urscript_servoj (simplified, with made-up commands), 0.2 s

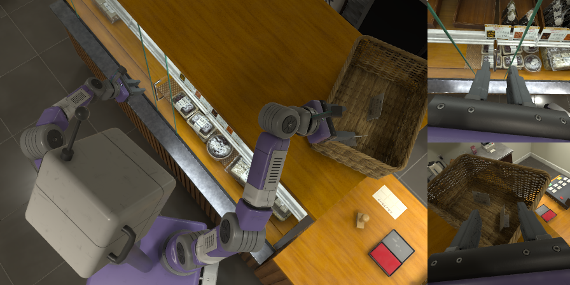R joints -23 -3 -14 58 105 -87 50, 347 -498 986, 34 -80 -50, -93 -36 -5, 60. L joints 18 35 13 93 31 26 89, 612 158 514, 53 -52 -67, -75 -66 -9, 30. Torso joints 335. Camera -137 -215 1922, 37 3 -93, 15 -99 3
right: servoj([-0.4070, -0.0497, -0.2440, 1.0135, 1.8310, -1.5251, 0.8646])
right: rq_move(92)
left: servoj([0.3095, 0.6030, 0.2214, 1.6203, 0.5332, 0.4522, 1.5573])
left: rq_move(175)
set_torso([0.335])

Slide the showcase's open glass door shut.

right: servoj([-0.4073, -0.0512, -0.2436, 1.0147, 1.8301, -1.5256, 0.8646])
left: servoj([0.3767, 0.7842, 0.2564, 1.4247, 0.5230, 0.6192, 1.4571])
